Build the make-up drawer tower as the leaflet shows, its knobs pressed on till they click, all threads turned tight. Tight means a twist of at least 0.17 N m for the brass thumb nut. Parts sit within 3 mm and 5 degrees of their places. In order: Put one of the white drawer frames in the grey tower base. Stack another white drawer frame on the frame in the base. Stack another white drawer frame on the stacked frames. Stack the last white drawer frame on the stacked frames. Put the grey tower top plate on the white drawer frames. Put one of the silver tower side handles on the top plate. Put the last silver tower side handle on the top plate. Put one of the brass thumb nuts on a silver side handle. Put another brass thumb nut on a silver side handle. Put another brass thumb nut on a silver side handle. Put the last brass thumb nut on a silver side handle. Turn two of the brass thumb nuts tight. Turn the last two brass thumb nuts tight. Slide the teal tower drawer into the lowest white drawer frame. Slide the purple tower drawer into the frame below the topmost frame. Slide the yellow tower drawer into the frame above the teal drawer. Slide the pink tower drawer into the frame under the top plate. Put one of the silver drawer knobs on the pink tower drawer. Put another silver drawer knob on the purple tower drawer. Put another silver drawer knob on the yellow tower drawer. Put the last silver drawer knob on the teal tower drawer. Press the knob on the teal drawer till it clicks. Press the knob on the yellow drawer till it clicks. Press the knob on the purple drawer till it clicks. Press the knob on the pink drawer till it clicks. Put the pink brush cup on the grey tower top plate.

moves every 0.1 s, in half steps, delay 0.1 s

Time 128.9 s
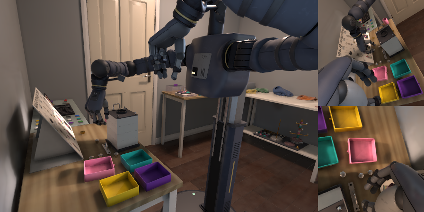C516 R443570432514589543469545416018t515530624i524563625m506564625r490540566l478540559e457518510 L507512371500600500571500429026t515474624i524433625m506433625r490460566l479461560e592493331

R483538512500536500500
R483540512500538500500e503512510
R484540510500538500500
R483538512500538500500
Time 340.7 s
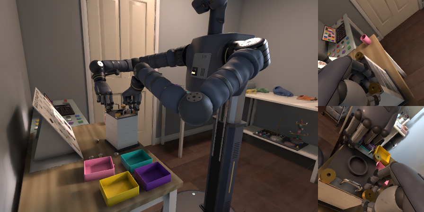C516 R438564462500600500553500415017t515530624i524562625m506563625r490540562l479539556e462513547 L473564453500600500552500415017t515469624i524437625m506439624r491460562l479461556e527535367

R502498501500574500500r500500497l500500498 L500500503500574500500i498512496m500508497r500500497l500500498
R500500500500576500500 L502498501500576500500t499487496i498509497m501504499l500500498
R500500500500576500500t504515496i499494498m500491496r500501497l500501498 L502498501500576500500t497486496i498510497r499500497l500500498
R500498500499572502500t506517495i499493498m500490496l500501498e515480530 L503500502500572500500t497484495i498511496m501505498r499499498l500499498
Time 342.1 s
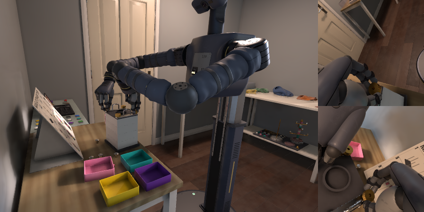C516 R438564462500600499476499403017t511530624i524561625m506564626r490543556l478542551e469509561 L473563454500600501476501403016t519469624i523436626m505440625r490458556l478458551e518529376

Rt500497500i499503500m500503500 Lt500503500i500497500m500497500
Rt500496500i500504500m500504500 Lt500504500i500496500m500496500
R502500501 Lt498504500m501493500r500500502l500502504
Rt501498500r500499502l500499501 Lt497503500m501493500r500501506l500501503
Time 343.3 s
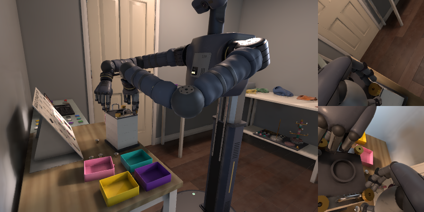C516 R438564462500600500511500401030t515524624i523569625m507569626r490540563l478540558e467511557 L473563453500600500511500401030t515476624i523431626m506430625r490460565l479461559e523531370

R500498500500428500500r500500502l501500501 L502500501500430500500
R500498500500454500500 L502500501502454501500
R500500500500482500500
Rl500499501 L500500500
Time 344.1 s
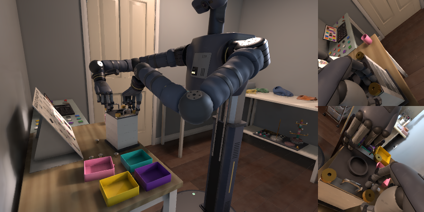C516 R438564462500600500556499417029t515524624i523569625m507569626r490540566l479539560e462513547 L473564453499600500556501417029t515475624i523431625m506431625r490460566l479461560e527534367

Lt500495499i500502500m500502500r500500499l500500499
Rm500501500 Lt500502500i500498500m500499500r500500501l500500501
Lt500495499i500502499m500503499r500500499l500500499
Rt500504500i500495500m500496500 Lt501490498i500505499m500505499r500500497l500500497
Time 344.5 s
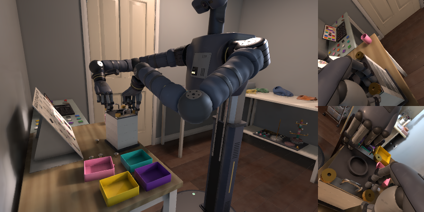C516 R438564462500600500556500417026t515526624i523568625m507568625r490541566l479539560e462513547 L473564453500600500556500417024t516472624i523433625m506433625r490460566l479461559e526533367

Lt501482495i499509498m500509497l501500497
Ri500495500m500496500 Lt501482494i499508498r500500497l501499497
R500500500t500499500i500498500m500501500 Lt501482495i499509498m500507498r500500497l501499498
Rt501507498i500497499m499497499r500500499l500500499 Ll500500498
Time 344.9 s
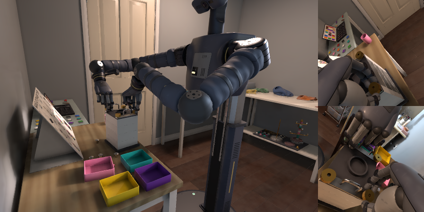C516 R438564462500600500556500417020t515529624i523563625m507565625r490541566l479539560e462513547 L473564453500600500556500417017t515468623i523435625m506437624r490460563l479461556e527533367

Rt501515496i499494498m499494498r500500497l500500497 Li499510497r500500497l500500498
Rt502518494i499493497m499492497 Lt502482494l500500498
Rt501513496i499495498m500495498r500500497l501500497 L500500503r500499497l500499498
R500500500500514500500t501513496i499494498m500494498r500500497l501500497 L500500503500514500500
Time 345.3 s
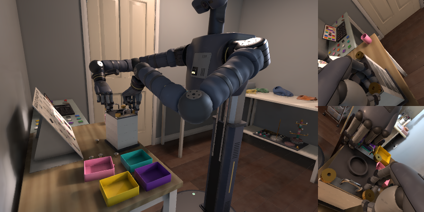C516 R438564462500600500556500417017t515531624i523562625m506563625r490540564l479539557e462513547 L473564453500600500556500417017t515469624i524436625m506438624r490460559l479460554e527533367

R500498500500540500500e511488532 L500500500500540500500
R500498500500558500500r500500497l500500498 L500500500500558500500i498508498r500499498l500499498
R500498500500564500500t503515496i499493498r500500497l500500498 L500500503500564500500
R498500499500566500500t505516495m500492497l500500498 L500500503501566498500
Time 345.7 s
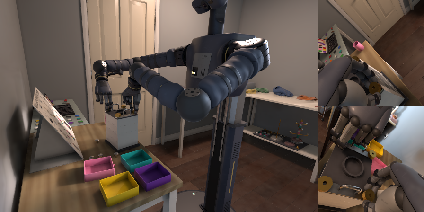C516 R438564462500600500534500406017t513531623i524562625m506564625r490540561l479539555e464512552 L473564453500600499535499406016t518468624i524435625m506439624r490459557l478459552e525532367

R498500499499566502500t507519495i498492498m500490496r500501497l500501498 L503500502501566498500t496482493i499510497m500504498r499498499
R497498500499552502500t507520494m499489496 L503500502500552500500
R497498500m499490496 L505500504500528500500t494483494m500503499
R498498499500508500500t507519494i498491497r499501499l500501499
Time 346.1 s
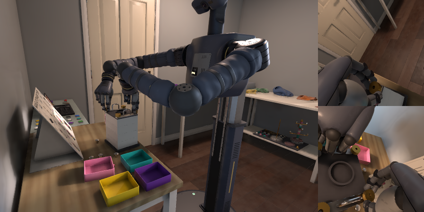C516 R438564462500600500491500400016t512531624i524561625m507564625r491541557l479540552e468510559 L472564453500600500492500400016t520468623i523434625m506440623r490457556l478459551e520530373

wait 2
Rt509520493r500502499l500501500
Rt504510497i499495498m500495498r500501500 Lt498491498i500506499m500500499
Rt499500500i499500500m500499500r500499500l500499500 Lt501500500i500500501m500499500
Rt500499500i500502500m500502500l500499500 Lt500501500i500498500m500498500
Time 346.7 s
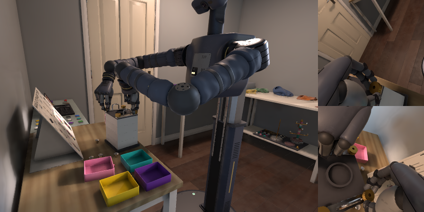C516 R438564462500600500488500401017t512531624i524561625m506563625r490543556l478542551e468510560 L472564453500600500488500401016t518469624i523434625m505441623r490457556l478459551e519529373

Rt500498500i500503500m500503500r500499500 Lt500502499i500497499m500497500
Rt501497500i500504500m500504500 Lt500503499i500496499m500496500
Rt502496500i500505500m500504500r500500502l501500501 L503500500i500498500
Rt503496500i500505500r500500504l501498503 Lt500501500i500501500
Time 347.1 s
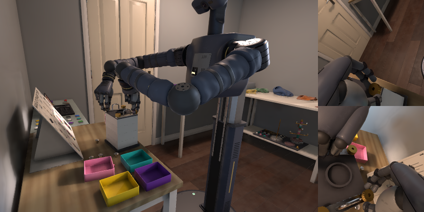C516 R438563462500600500488500401024t511527624i524565625m506567625r490541557l478541551e468510560 L473563454500600500488500401024t518473623i523431625m505437623r490457556l478459551e519529373

Ri500503500r500499503l501499505 Lm500499500
Rt502499500r500499506 Lt499501501i500501500m501497501r500501502l500501501
Rl500500502 Lt498502501m501496502r500502506l501502505
R502500501500480500500r500500504l500500502 L501500498500480500500i501499501r500502504l500501504
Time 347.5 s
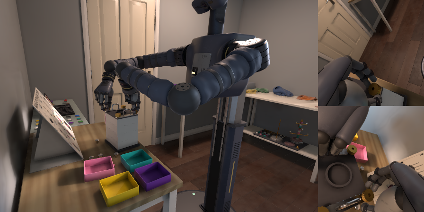C516 R438563462500600500488500401030t514524624i524569625m506569625r490540562l479539556e468510560 L473563454500600500488500401026t517474624i523432625m506434624r490457557l478459551e519529373

R502502501500446500500r500500502 L500500497500446500500m500497501r500502507l501501506
R500502500502420501500r500500502l500500502 L500502497500420500500t499501500r500501505
R501500498500408500500e471508441 L501500498500408500500l501501504
R501498498500418500500l501500502 L501498498502418501500r500500502l500500502
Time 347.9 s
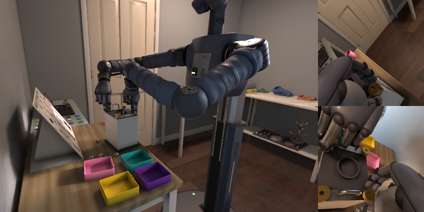C516 R438564462500600500529500404030t514524624i524569625m506569625r490540565l478539558e466512555 L473564453500600499529499404030t516475624i524431626m506431625r490460564l479461558e523531369

R500498500500452500500 L502498501502454501500
Lr500500501
L500500503500498500500
hold
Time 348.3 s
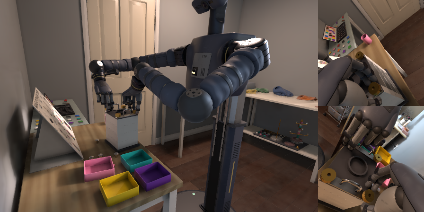C516 R438563462500600500556500417030t514524624i524569625m506569625r490540566l479539559e462512547 L473564453500600500556500417030t515476624i524431626m506431625r490460566l478461559e526532366

hold
Lt500499500i500502500m500501500
R501500498t501507499i499497499m500497499r500500499l500500499 Lt500494499i499505499m500503499r500500499l501500499
Rt501501500i499500500m501500500r500501500l500499500 Lt500499500i500502500m500501500r501500500l501500500
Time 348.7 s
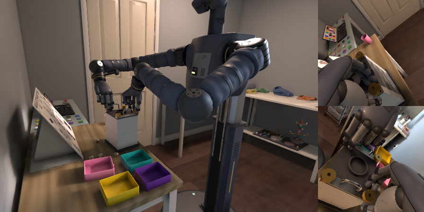C516 R438563462500600500556500417030t515524624i524569625m506569625r490540566l479539559e462512547 L473564453500600500556500417029t515475624i524432626m506431625r490460566l478461559e526532366

Rt501508498i499497499m500497499r500501499l500500499 Lt500499500m500501500r500500501
Rt500499501i500501501m500500501r500500501l500500501 Li500498500r500500501
Rt500502500i501500500m500499500r500499500
Rt501508498i500497499m500496499r500500498l500500498
Rt500498500i500499500m500500501r499500500l501500500
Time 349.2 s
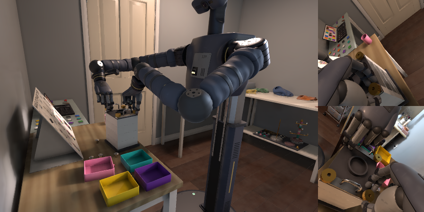C516 R438564462500600500556500417024t515528624i524568625m506567625r490540566l479539560e462512547 L473564453500600500556500417026t515473624i523433625m506432625r490460566l479461559e526532366

Ri500498501m500497501r500500501 Lt500496500i500505500m500505500
Rm500502501l500500501
Rt500498501i500496501 Lt500496500i500505500m500505500
Ri500495500 Lt500498499i500501499m500501499
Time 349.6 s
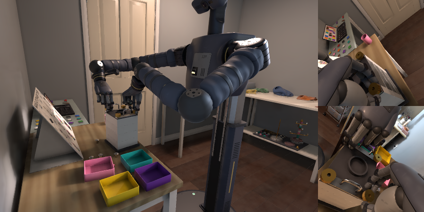C516 R438564462500600500556500417024t515527624i524565626m506566626r490540566l479539559e462512547 L473564453500600500556500417020t515471624i524435626m506436625r490460566l479461559e526532366

Rt500506499i500497499m500495499r500500499 Lt501490497i499505498m500504498r500500498l500500499
Rt501515496i499494497m500489497r500500497l501501498 L500500500t501482494i499509497m500507496r500500497l500500497
Rt502522493i499491496m499487495 Lt502480494i499510497m500508497
Rt501514496i499494498m499492497r500500497l501500497 Lt501486496i499508498m500506498r500500497
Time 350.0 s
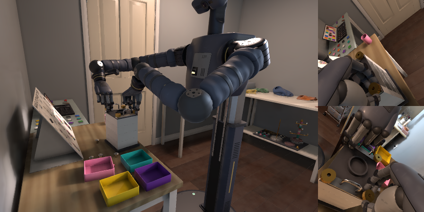C516 R438564462500600500556500417018t515530624i523562625m507563625r490540564l479540558e462512547 L473564453500600500556500417017t515469624i524436625m506438624r490460564l479461558e526532366

R500498500499512502500t501512497r500500497l500500498 L500498500500512500500t501488497m500504499r500500497l501499498
R500498500500540500500t501513497r500500497l500500498 L500498500500540500500l501499498
R500498500500566500500m500493498r500500497l500500498 L502498501500564500500r500500497l501499498
R499500502500576500500t503516495i499493498m500492497r500500497l500501498 L502500501500576500500l500500498
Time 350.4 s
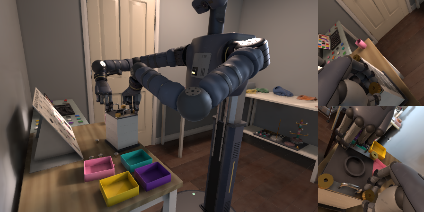C516 R438564462500600501539500408017t513530624i524561625m506563625r490540561l479540555e463512550 L473564453500600500539500408017t517469624i524436625m506438625r490460561l479460555e526531366

R499500502499576502500t505518494i499492498m500490496l500501498e521480545 L502500501500578500500t499487496r500499497l500500498
R497500500499576502500t507519494m500488495r500501497l500501498 L500500503500578500500t497486495i499509497m500505498l500500498
R496500499500566500500i498494498m499487495l500501498 L502500501500566500500t495483495i499510497m500506498r500499498l500499498
R496498499498538499500l500501498 L500498500500536500500t494482494i498510497m500507497r499499498
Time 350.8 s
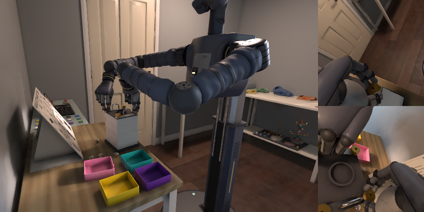C516 R438564462500600500486500401016t512531623i525560625m507564625r490540558l478541553e468509559 L473564454500600500485500401016t521469624i524438625m506438625r490459558l479460553e520528372

Rt508518494r499501499 L497498500500512500500t493482494i498508498
Lt492482493r500499499l500499499
R497500500 Lt491482493r500498499
Rt506512497i499496499m500493497 Lt495489496i500505498m500504498r500499500
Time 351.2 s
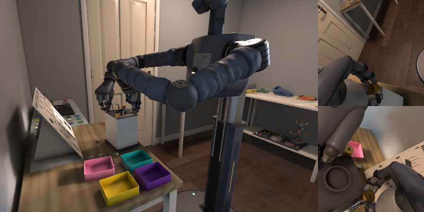C516 R438564462500600499476500403016t511531623i524560625m506563625r490541557l478542551e468508561 L473563453500600500476500403015t521468624i523437625m506438625r490458556l478458551e518528375

Rt501502500i500499500m500499500 L499500502t499498500i500501500m500501500r500501500l500501500
Rt500499500i500501500m500501500 Lt500501500i500499500m500499500l500501501
Rt500498500i500503500m500502500 Lt500502500i500497500m500497500
Rt501497500i500504500m500504500 Lt499503500i500496500m500496500
Rt501496500i500504500m500504500 Lt499503500i500496500m500496500
